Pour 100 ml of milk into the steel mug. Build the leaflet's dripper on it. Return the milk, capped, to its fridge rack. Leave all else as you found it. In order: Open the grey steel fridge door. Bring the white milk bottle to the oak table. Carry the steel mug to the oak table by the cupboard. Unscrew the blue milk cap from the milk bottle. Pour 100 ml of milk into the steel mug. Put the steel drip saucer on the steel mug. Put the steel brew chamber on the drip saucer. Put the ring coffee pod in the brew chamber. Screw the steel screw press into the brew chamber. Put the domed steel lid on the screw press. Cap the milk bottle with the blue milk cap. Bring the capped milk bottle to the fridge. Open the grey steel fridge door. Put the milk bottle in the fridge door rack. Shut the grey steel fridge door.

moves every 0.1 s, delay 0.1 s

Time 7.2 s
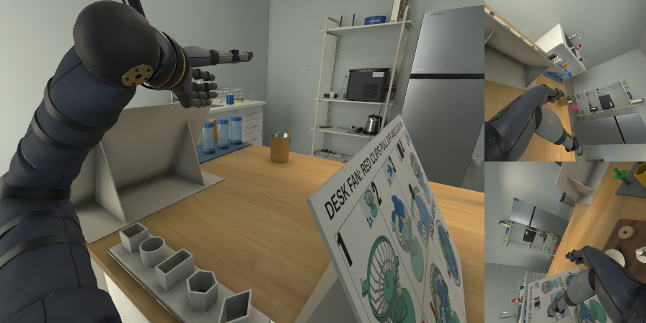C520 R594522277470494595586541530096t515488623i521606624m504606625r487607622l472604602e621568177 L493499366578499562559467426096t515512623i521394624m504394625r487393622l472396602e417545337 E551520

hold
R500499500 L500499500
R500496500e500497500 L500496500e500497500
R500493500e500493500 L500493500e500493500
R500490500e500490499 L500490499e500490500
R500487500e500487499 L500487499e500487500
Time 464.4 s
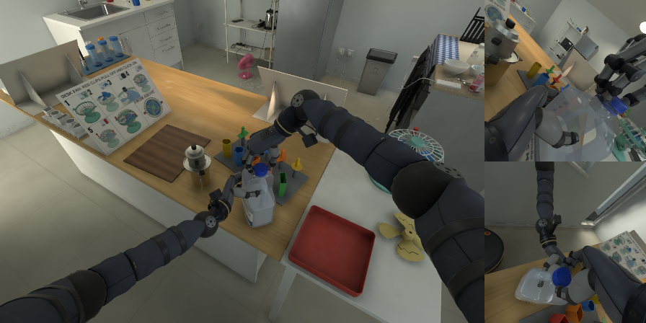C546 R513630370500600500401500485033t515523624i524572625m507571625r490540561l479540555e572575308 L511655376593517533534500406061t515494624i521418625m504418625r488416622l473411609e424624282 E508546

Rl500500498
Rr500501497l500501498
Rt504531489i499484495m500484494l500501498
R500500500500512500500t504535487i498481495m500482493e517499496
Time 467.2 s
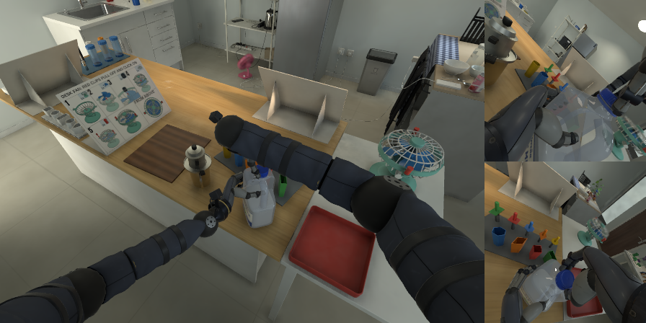C546 R513631370500600501569500572030t500524622i524565624m507571625r489543556l478542550e564585305 L513655375594517530531499405061t514494624i522418626m504417626r487416622l473410609e424624283 E508546

Rt528537485i496487495m498480492
hold
Rt521531490i497489496m499484494
Rt510512499i499496499m500494498
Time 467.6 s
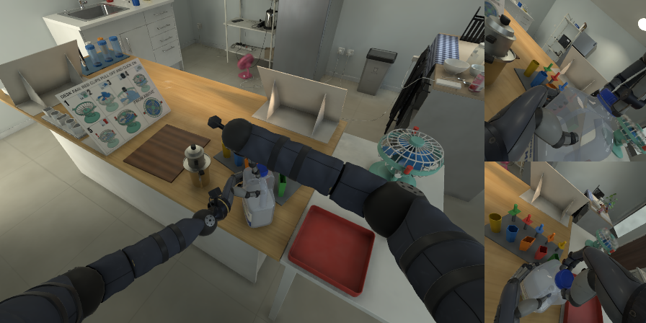C546 R513631370499600500568500573030t501523622i524566624m505571625r489543556l478542550e563585305 L512655375594517530530499405061t514494624i522418626m504417626r487416622l473411609e423623283 E508546

R502499500t501500500i501501500m501501500
Rt501498500i500503500m500502500
Rt502497500i500504500m500503500
Rt502497500i500504500m500504500
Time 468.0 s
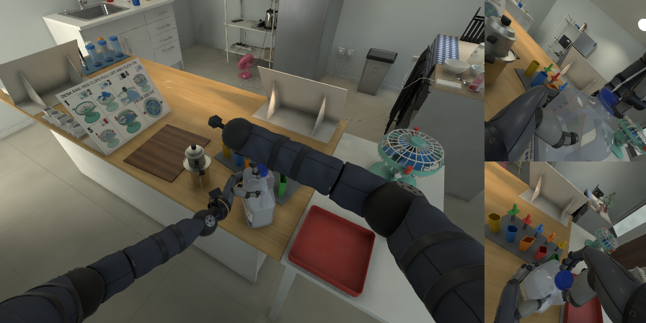C546 R513630370499600500569500572035t500520622i525568624m506573625r489543556l478542550e562585306 L511655376593517531532499405061t514494624i522418626m504417626r487416622l472411609e423624283 E508546

Rt508489501i500511501m500511500r500499502l500499501
Rt513487502i500513501m500511500r500498506l501498505
Rt511493502i499510501m500506500r500499504l500498504
Rt506499501m500501500r501497504l501499506
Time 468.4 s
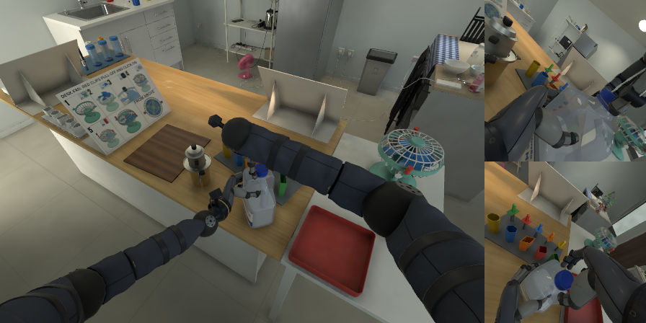C546 R513630370499600500570500572059t510509624i525581625m506584625r490542560l478540554e562585306 L512655376593517531532499405061t514494624i522418626m504418626r487416622l472411609e423624283 E508546

Rt503502500m500499500r501498504
Rl501500504
Rt501501500r500500502l500500502
Rr500500502
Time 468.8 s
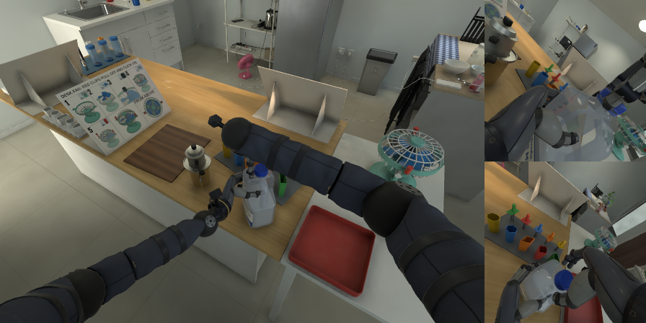C546 R513630370499600500570500572058t515510624i524583626m506584625r491539564l479539559e562585306 L512655376593517532532499405061t514494624i522418626m504418626r487416622l472411609e423624283 E508546

R500499500500499500500
R500493500500493500500r499501501
R501486500500486500500 Lt502452488l501500500
R501479500500482500500
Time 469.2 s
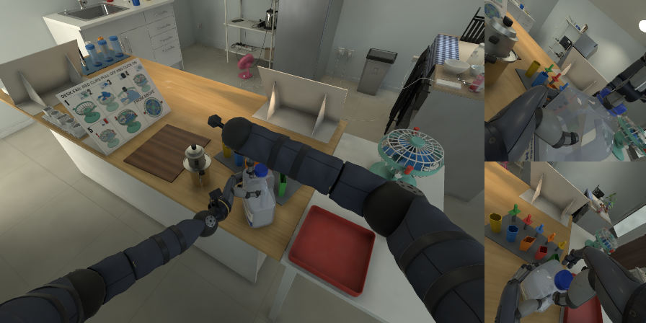C546 R513628370499600500564500577058t515510624i524583626m506584625r490540566l479539559e566584306 L512655376593517532532499405061t514494624i522418626m504418626r487416622l472411609e423624282 E508546

R501473499500481500500
R501471499500481500500
R502472499500481500500
R516481487500484500500
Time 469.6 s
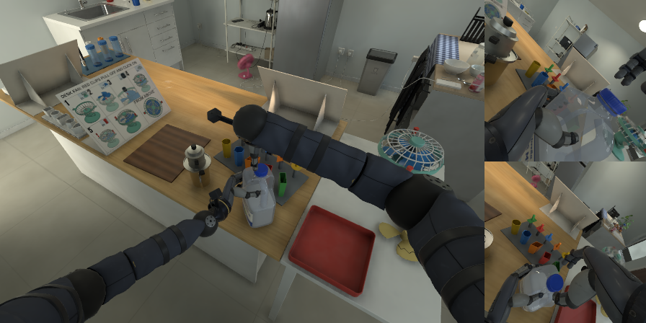C546 R513617370500600500540500591058t515510624i524583626m506584625r490540566l478539559e574579306 L512655376593517532532499405061t514494624i522418626m504418626r487416622l473411609e423624283 E508546

R532491474500486501500e551499484
R542497466500487501500e558500477 L501499500
R544497464500487500500
R543498464499487500500
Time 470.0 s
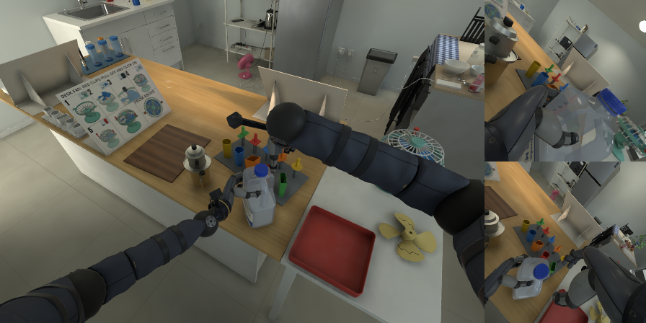C546 R526613359499600501520499598058t515510624i524583626m506584625r490540566l478539559e596579297 L512655376593517532533499405061t514494624i522418626m504418626r487416622l473411609e423624283 E508546

R540498466499487501500
R529502469500486502500
R515507472500484503500
R498512478499483505500
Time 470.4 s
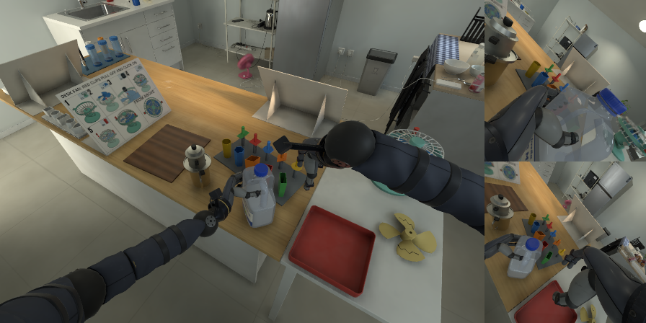C546 R541613346497600501499499600058t515510624i524583626m506584625r490540566l478539559e615580282 L512655376593517532532499405061t514494624i522418626m504418626r487416622l473411609e423624283 E508546

R484514485500483507500
R476515489501483508500
R474515490501483509500
R474514489502484509500e501509493
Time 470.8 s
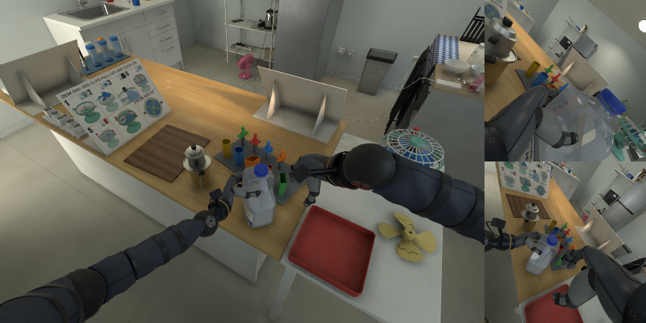C546 R533619339487599500474497596058t515510624i524583626m506584625r490540566l478539559e617584277 L512655376593517532532499405061t514494624i522418626m504418626r487416622l473411609e424624282 E508546

R475512488504485510500e502509492
R475510486505485511500
R476508486506486511500
R477506487507487512500 Lt503453488i499527494l499500500
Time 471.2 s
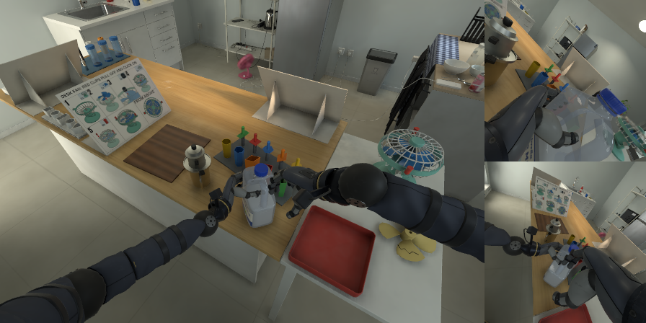C546 R522624334473596501454486588058t515510624i524583626m506584625r490540566l478539559e617588274 L512655376593517532532499405061t514494624i522418626m504417626r487416622l473411609e423624283 E508546

R478505488508488512500
R479503488510490512500
R481501488511491513500
R483498488511492514500
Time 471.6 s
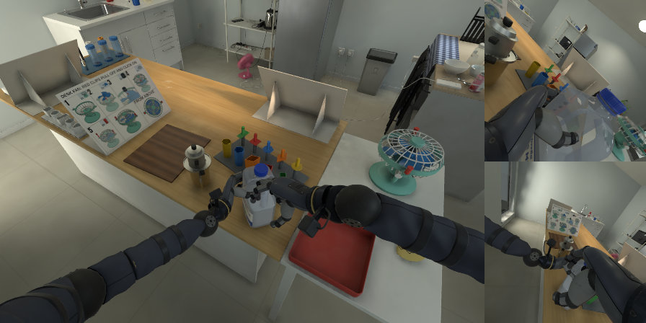C546 R511626329456590507444467576058t515510624i524583626m506584625r490540566l478539559e618594269 L512655376593517532532500405061t515494624i521418626m504418626r487416622l472411609e423624282 E508546

R485497488512494513500
R488496490513497513500
R491495491513499512500
R496496494509500508500
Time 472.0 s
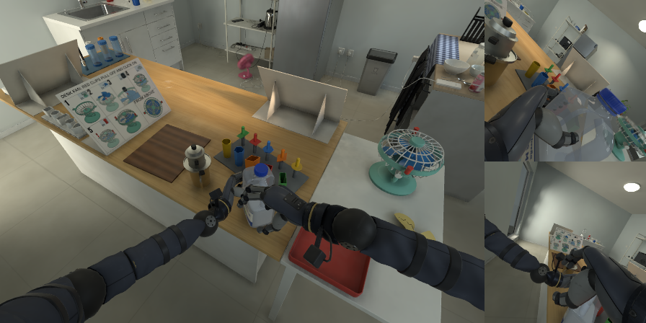C546 R505624325439577518447443563058t515510624i524583626m506584625r490540566l478539559e617602261 L512655376593517532532500405061t515494624i521418626m504418626r487416622l472411609e423624282 E508546

hold
hold
hold
R501498497506501505500 L502497499500501500500
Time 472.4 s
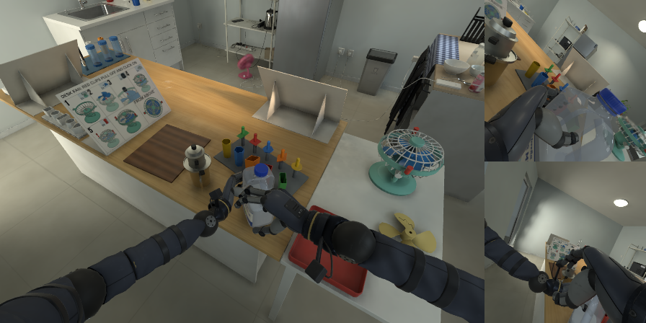C546 R504623325436573522450438560058t515510624i524583626m506584625r490540566l478539559e616603259 L512655376593517532532500405061t515494624i521418626m504418626r487416622l472411609e423624283 E508546

R503495493512502510500 L502493498499502500500
R505495492514505512500 L502483499
R506494493514507511500 L500472499
R508494494514510509500 L496465497501499499500t508452489i500525495m501515497l501501500
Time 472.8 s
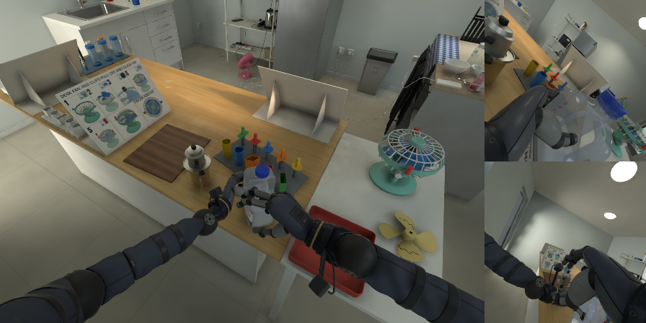C546 R505620323428559536462423551058t515510624i524583626m506584625r490540566l478539559e612614244 L512651375594518530531499405061t510495624i521419625m504418625r487416622l472410609e421624281 E508546

R511495496513512507500 L490466492500498500500
R514497496512514506500 L478474482499494500500
R516498496511514506500 L468483472499489500500
R519499495510516505500 L464491466499487499500t508451489i499525495m500515496l499501500
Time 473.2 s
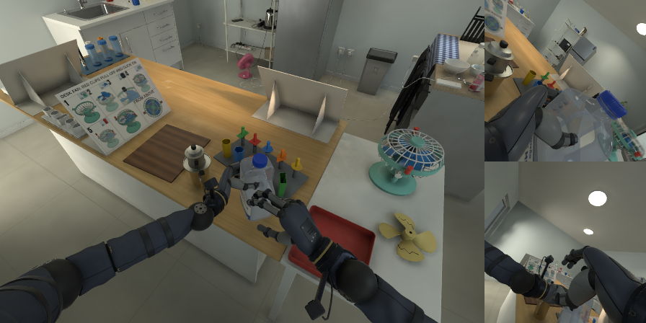C546 R511618323431543559479411541058t515510624i524583626m506584625r490540566l478539559e601624224 L506640370591518537537500407061t512495624i521419625m504418626r487416622l473410609e407617281 E508546

R522499494509517503500 L465490466500488499500
R524501493508518502500 L465492466500488499500
R525503494507518501500 L464492467500488499500
R527504493505518500500 L464493468500488499500
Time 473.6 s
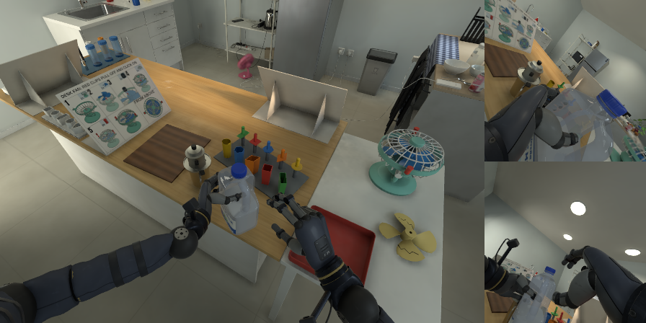C546 R521618322447531579492406532058t515510624i524583626m506584625r490540566l478539559e587628206 L490638357583518553554499416061t513495624i521419625m504418625r487417622l472411609e396616269 E508546

R528505492504518499500 L464492468501487499500
R528506490504519499500 L464492468501487499500
R529507489503519498500 L465492467500488499500
R529507487502519497500 L465492468500488499500
